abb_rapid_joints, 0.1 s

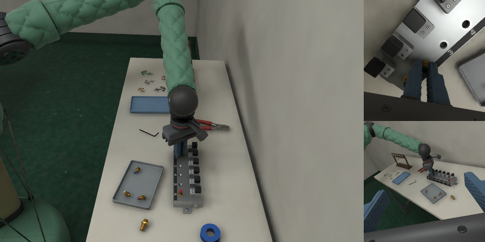R joints 47 24 -10 119 -74 82 -14, 648 -92 1227, -5 98 -19, 100 3 -9, 110. L joints -37 108 18 119 93 -65 -158, 600 512 849, 0 0 -100, -25 -97 0, 9. Torso joints 596. Camera 1085 -32 1563, -52 58 -62, 72 69 5
T_ROB_R: MoveAbsJ [47.2,23.6,-9.8,118.7,-73.9,81.9,-14.4], vmax, fine, tool0;
T_ROB_R: g_MoveTo 110.0;
T_ROB_L: MoveAbsJ [-36.5,108.2,17.7,119.2,93.1,-65.1,-157.7], vmax, fine, tool0;
T_ROB_L: g_MoveTo 8.8;
Set_torso [595.5];

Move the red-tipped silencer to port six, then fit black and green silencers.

T_ROB_L: MoveAbsJ [-36.6,108.2,17.7,119.1,93.2,-65.1,-157.8], vmax, fine, tool0;
T_ROB_L: g_MoveTo 23.8;
